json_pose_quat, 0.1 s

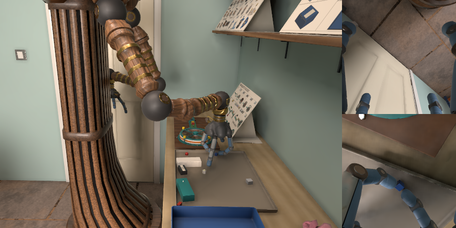R 569 -186 13, -1 0 -100, 93 -38 -1, 19, tips 0 -19 163, 146 0 157, 0 19 163, -144 0 160. L -117 519 1, 0 0 -100, 0 -100 0, 195, tips 0 110 179, 110 0 179, 0 -110 179, -110 0 179. Base. Camera 337 -1375 611, 0 95 -31, 100 1 2
{"right": {"position": [0.569, -0.186, 0.013], "rotation": [0.001, -0.831, -0.557, 0.003], "gripper": 0.019, "thumb": [0.000, -0.019, 0.163], "index": [0.146, 0.000, 0.157], "middle": [0.000, 0.019, 0.163], "ring": [-0.144, 0.000, 0.160]}, "left": {"position": [-0.117, 0.519, 0.001], "rotation": [0.001, 1.000, -0.001, 0.000], "gripper": 0.195, "thumb": [0.000, 0.110, 0.179], "index": [0.110, 0.000, 0.179], "middle": [0.000, -0.110, 0.179], "ring": [-0.110, 0.000, 0.179]}, "base": [0.000, 0.000, 0.000]}

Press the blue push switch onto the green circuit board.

{"right": {"rotation": [0.001, -0.830, -0.557, 0.003], "gripper": 0.014, "thumb": [0.000, -0.015, 0.163], "middle": [0.000, 0.016, 0.163], "ring": [-0.146, 0.000, 0.158]}}
